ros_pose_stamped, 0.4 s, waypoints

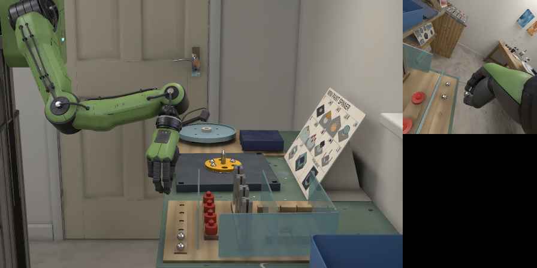R 444 -542 142, 0 -1 -100, -36 -93 0, 13, tips 15 33 125, 24 62 125, 6 60 125, -10 42 58. Base. Camera 424 -1820 627, 8 96 -27, 100 -8 1
pose: {position: {x: 0.4443, y: -0.5421, z: 0.1424}, orientation: {x: 0.983, y: -0.183, z: 0.002, w: 0.002}}
gripper: {position: 0.0129}
thumb: {thumb_x: 0.0148, thumb_y: 0.0328, thumb_z: 0.1247}
index: {index_x: 0.0236, index_y: 0.0616, index_z: 0.1254}
middle: {middle_x: 0.0060, middle_y: 0.0599, middle_z: 0.1254}
ring: {ring_x: -0.0098, ring_y: 0.0422, ring_z: 0.0576}
base: {forward: 0.0000, left: 0.0000, turn_left: 0.000}

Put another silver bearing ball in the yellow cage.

pose: {position: {x: 0.4587, y: -0.5113, z: 0.1499}, orientation: {x: 0.998, y: -0.067, z: 0.003, w: 0.002}}
gripper: {position: 0.0000}
thumb: {thumb_x: 0.0138, thumb_y: 0.0398, thumb_z: 0.1226}
index: {index_x: 0.0235, index_y: 0.0585, index_z: 0.1243}
middle: {middle_x: 0.0060, middle_y: 0.0571, middle_z: 0.1242}
ring: {ring_x: -0.0098, ring_y: 0.0414, ring_z: 0.0582}
